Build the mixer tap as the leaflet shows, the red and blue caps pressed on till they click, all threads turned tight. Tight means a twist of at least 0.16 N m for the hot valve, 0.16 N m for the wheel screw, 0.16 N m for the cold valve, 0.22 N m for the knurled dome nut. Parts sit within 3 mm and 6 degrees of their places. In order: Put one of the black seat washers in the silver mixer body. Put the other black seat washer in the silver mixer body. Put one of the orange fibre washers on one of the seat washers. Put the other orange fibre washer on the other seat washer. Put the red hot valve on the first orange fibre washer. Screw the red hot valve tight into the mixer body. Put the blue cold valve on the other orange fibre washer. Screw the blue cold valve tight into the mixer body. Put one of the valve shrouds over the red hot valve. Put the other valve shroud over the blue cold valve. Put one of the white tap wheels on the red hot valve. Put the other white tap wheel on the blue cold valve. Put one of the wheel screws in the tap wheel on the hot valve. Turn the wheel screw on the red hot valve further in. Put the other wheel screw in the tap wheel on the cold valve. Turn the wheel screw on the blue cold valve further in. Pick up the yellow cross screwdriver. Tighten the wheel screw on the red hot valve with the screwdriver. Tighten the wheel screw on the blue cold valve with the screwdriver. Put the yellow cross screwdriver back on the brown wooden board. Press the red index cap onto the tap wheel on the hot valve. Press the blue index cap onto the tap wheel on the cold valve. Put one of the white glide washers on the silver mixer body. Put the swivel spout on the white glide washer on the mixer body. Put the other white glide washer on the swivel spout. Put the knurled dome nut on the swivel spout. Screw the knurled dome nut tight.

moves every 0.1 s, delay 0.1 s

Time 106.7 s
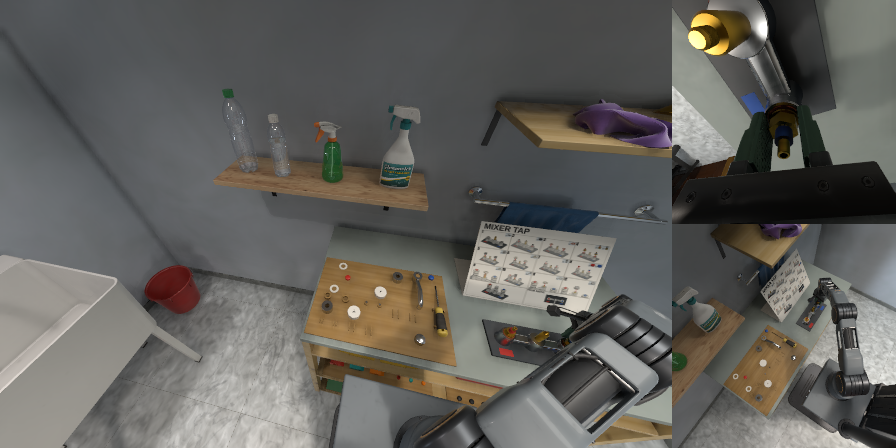C542 R684685312500600500538500592025e617596280

R500500500501500500500
hold
hold
hold
R500500500500522500500
R500500500500545500500
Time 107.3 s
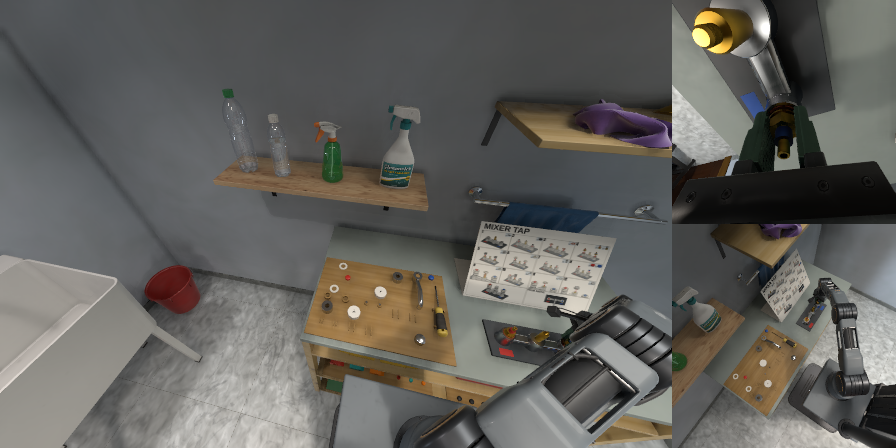C542 R684685312500600500541500591023e617596280

R500500500500553500500
R500500500500553500500
R500500500500553500500
R500500500499553500500
R500500500499553500500
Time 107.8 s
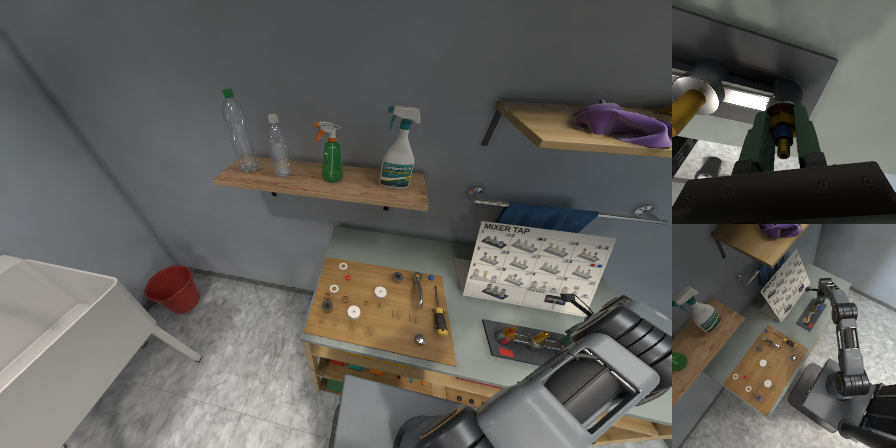C542 R684686312500600501599500515023e617595279

R500500500500553500500
R501500500499553500500
R501500500499553500500
R501500500500554500500
R501500500500553500500
